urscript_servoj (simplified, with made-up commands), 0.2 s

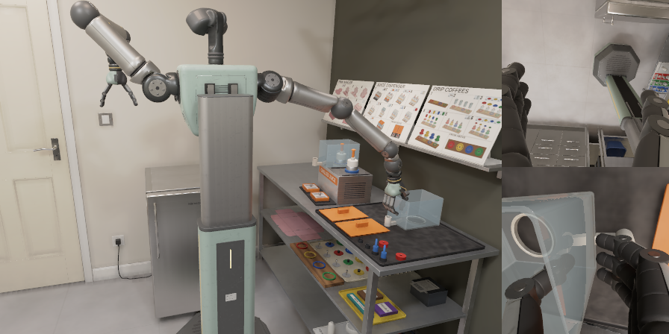R joints -34 76 -93 42 36 13 20, -114 -838 86, 0 -24 -97, 0 97 -24, 24, tips 0 -21 145, 23 20 146, 0 20 146, -23 20 146. L joints 0 137 9 120 -68 43 -137, 391 398 565, 0 0 -100, 0 -100 0, 126, tips 0 76 145, 23 -74 147, 0 -74 147, -23 -74 147. Torso joints 937. Base. Camera -1394 298 728, 92 -29 -27, -30 -96 1
right: servoj([-0.5889, 1.3278, -1.6184, 0.7415, 0.6294, 0.2273, 0.3570])
right: rq_move(207)
right: set_thumb([0.000, -0.021, 0.145])
right: set_index([0.023, 0.020, 0.146])
right: set_middle([0.000, 0.020, 0.146])
right: set_ring([-0.023, 0.020, 0.146])
left: servoj([0.0049, 2.3833, 0.1643, 2.1026, -1.1955, 0.7565, -2.3909])
left: rq_move(0)
left: set_thumb([0.000, 0.076, 0.145])
left: set_index([0.023, -0.074, 0.147])
left: set_middle([0.000, -0.074, 0.147])
left: set_ring([-0.023, -0.074, 0.147])
set_torso([0.937])
set_base([0.000, 0.000, 0.0000])

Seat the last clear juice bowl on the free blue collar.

right: servoj([-0.5797, 1.2957, -1.6107, 0.6999, 0.6142, 0.2388, 0.3540])
right: set_thumb([0.000, -0.022, 0.145])
right: set_index([0.023, 0.021, 0.146])
right: set_middle([0.000, 0.021, 0.146])
right: set_ring([-0.023, 0.021, 0.146])
